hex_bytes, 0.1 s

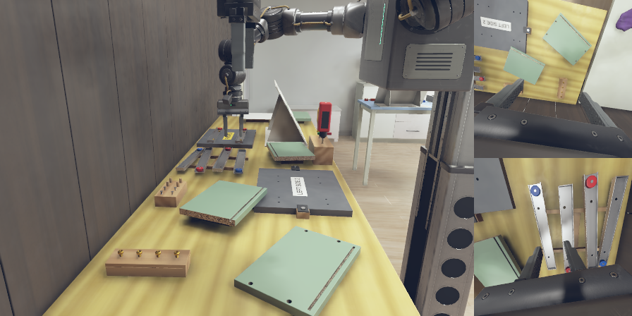R -13 274 1193, 1 100 0, -100 1 0, 42. L 12 15 630, 0 100 0, -17 0 -99, 110. Base. Camera 396, 0 30 96, 100 0 0

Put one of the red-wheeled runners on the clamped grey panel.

79B8878C28007FF87A9D2800800800800800800000800800800
